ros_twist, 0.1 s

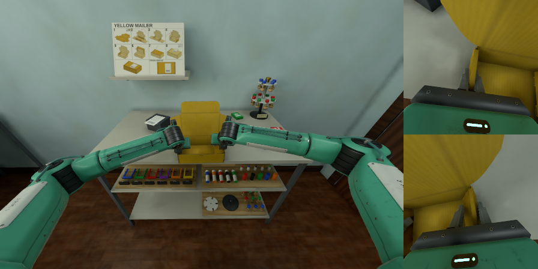R 706 -93 839, 62 8 -78, 2 -100 -8, 33. L 696 111 825, 62 2 -79, 3 -100 1, 9. Base. Head 0 35. Camera 140 0 1300, 82 0 -57, 0 -100 0

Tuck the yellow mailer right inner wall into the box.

right_twist: {linear: {x: -0.001, y: -0.018, z: 0.005}, angular: {x: -0.15, y: 0.00, z: 0.02}}
right_gripper: {position: 0.016}
left_twist: {linear: {x: 0.000, y: 0.004, z: 0.000}, angular: {x: 0.00, y: 0.00, z: 0.00}}
left_gripper: {position: 0.000}
cmd_vel: {linear: {x: 0.000, y: 0.000}, angular: {z: 0.00}}
head: {pan: 0.00, tilt: 0.00}
